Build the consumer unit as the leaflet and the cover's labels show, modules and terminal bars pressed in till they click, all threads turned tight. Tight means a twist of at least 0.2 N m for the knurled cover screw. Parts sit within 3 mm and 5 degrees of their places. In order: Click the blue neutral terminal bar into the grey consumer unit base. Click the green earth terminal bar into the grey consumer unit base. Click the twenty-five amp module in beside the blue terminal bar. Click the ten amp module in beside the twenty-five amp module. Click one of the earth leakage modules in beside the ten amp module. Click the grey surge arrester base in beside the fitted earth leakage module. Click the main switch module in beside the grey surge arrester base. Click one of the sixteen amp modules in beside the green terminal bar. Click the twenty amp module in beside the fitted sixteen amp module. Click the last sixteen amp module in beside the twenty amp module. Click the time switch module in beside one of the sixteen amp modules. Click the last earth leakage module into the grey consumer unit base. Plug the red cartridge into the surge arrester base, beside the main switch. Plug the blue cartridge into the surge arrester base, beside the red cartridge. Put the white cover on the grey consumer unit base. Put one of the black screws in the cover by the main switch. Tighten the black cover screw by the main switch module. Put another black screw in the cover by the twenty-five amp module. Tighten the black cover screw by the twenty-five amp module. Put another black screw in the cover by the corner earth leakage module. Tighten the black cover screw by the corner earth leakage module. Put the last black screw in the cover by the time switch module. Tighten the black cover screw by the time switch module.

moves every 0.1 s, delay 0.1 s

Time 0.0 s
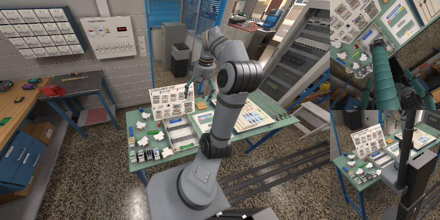C547 R549607380500600500596500530128e552540322

hold
R500502500
R500507500e500507500
R500514500e500516500
R500521500e500521500
R500526500e500521499
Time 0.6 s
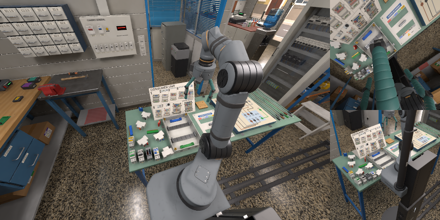C547 R549607380500600500596500530128e552540322

R500526500e500521499
R500524500e500521500
R500521500e500521500
R500520500e500521500
R500519500e500521500
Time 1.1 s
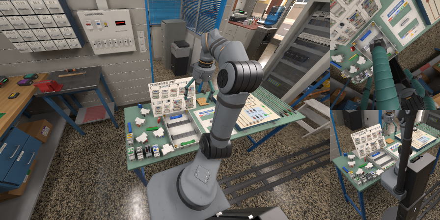C547 R549609380500600500596500530128e552539321

R500520500e500521500
R500521500e500521500
R500520500e500521500
R500519500e500521500
R500515500e500521501
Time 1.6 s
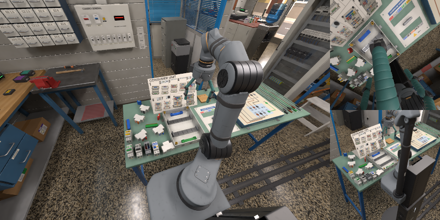C547 R549608380500600500596500530128e552540321

R500508500e500514501
hold
hold
hold
hold
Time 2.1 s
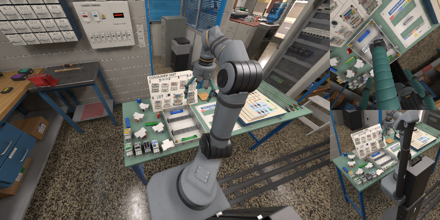C547 R549607380500600500596500530128e552540322

R495503500500501500500
R489506500501503499500
R480510500501505498500
R472514501502507497500
R462518502502509497500
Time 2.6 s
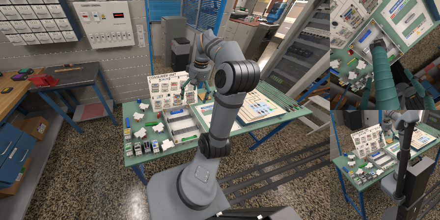C547 R541611380503600501597497523128e548540321

R454522501503511496500
R449524501503512496500
R446526501503513496500
R445526501503513496500
R446526502504513496500
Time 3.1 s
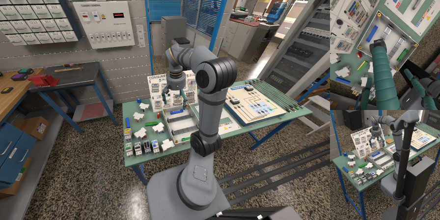C547 R514624381512599504599488500128e533541326

R445526501504513496500
R446526501504513496500
R446526501505513496500
R445526502505513497500
R445526502505513497500
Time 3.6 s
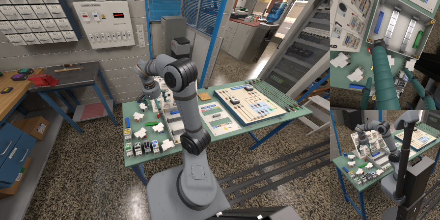C547 R485638382522597507595480475128e507547336

R446526502506513497500
R446526502507512497500
R446526502507512497500e448532508
R446526502506513497500
R446526502506512497500
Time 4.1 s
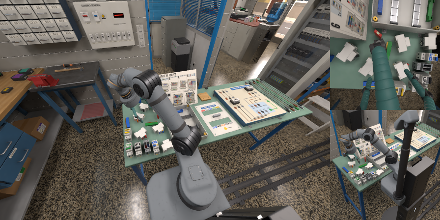C547 R456652383532594511584477451128e477563342

R448525502506512497500
R451523502506511498500
R459519502506509498500
R468515503505507499500
R477511502503505499500
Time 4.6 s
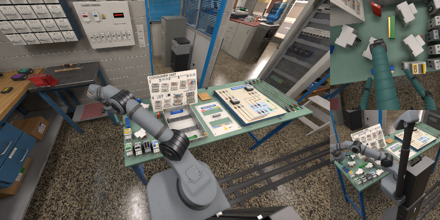C547 R433663383539591513572478435128e451586341

R486507502502503500500
R493503501
R498500501501501500500
hold
hold
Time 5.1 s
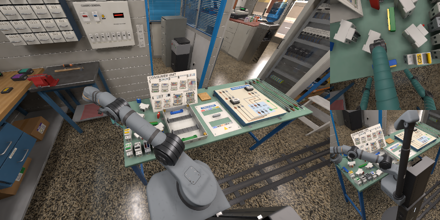C547 R428665384540591513570479432128e446593340

R502504502
R504507504500499500500
R506512506
R506515506
R507516505
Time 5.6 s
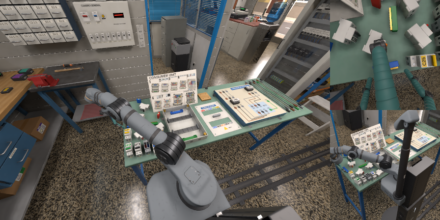C547 R430669385540591513570479432128e447593341

R506515504
R505511503
R503507501
R501503500500499500500
hold
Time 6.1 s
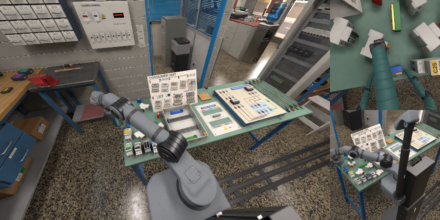C547 R433675387540590513571479433128e450595343

hold
R500500500500500500475
hold
hold
hold
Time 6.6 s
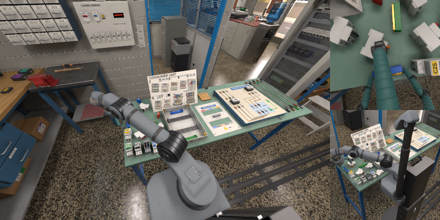C547 R433675387540590514571479433117e450595343

hold
hold
hold
hold
hold
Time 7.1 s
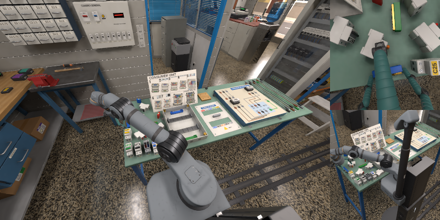C547 R433675387540590514571479433116e450595343

R500496501
R500491501
R500485500
R500482499
R500484499
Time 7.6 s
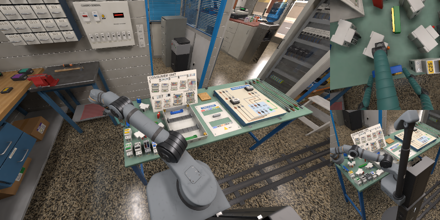C547 R433670387540591514571479433116e450593343

R500488500
R501494500500501499500
hold
hold
hold
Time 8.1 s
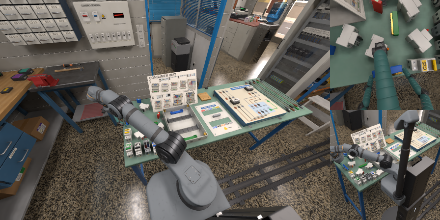C547 R433666387541590513570478432116e450591342

R504497500500500502500
R509494499499500503500
R519491497498500506500
R527491495497500508500
R538490493496501512500e560457506
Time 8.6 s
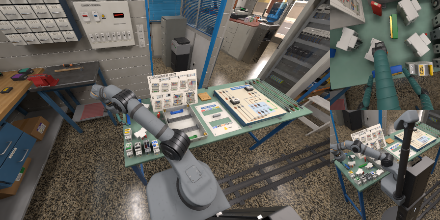C547 R440664386534593512572483433116e461578343

R546491490495501514500e571457503
R554494489494501515500e576458500
R557497488493501516500
R558499488493501516500
R559500488493501516500
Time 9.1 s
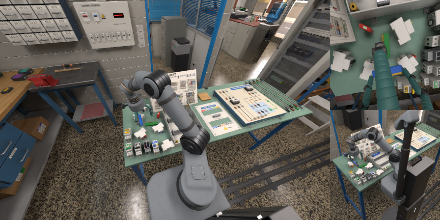C547 R465661380509599505574497433116e493560343

R559500488493501516500
R558501489494501516500
R555503490494501515500
R550506490494501514500
R542508492495500512500
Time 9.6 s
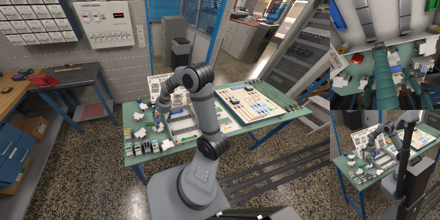C547 R497662373478597495571512431116e534550339

R532508494497500509508
R521507496498500506500
R513506497498500503500
R506504499499500501500
hold
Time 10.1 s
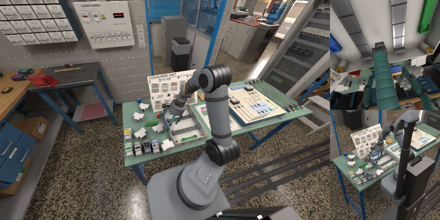C547 R508666371468594491569517430116e545552340

R500500500
hold
hold
hold
R500502501499500502500
R501504501499501503500
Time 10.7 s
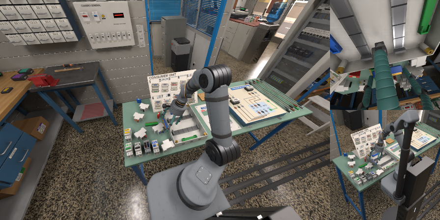C547 R508666371468594491569517430117e545552340

R502508502499501502500
R502512501499500502500
R503511501
R506507502
R507501502501501499500
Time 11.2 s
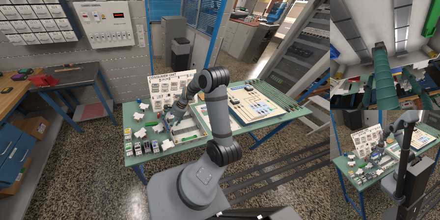C547 R510671371464593490568518429117e546556344

R506498502501501498500
R506496502502500494500
R507495502502500491500
R507494501503500488500
R505494501504500486500
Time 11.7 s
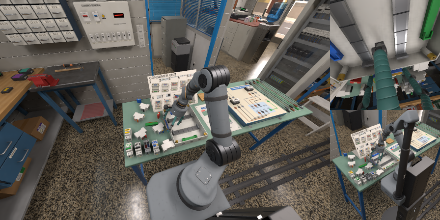C547 R512669372473596492569514429117e543553341

R503493501504500485500
R503493501504499484500
R503494501504499484500
R503494501504500485500
R503495501503500488500
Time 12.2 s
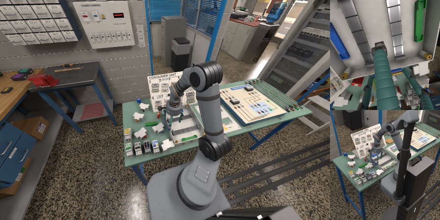C547 R513666372497600499571501430117e534549338

R504497501502500492500
R505499501501500496500
R506499501
hold
hold
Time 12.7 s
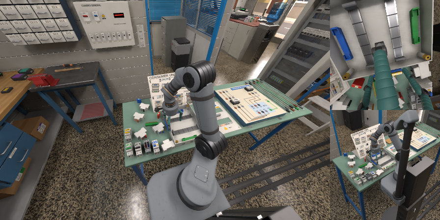C547 R514664373510600502571495430117e530548337

hold
hold
R502499500500500499490
R501496500
R500491499500500500500
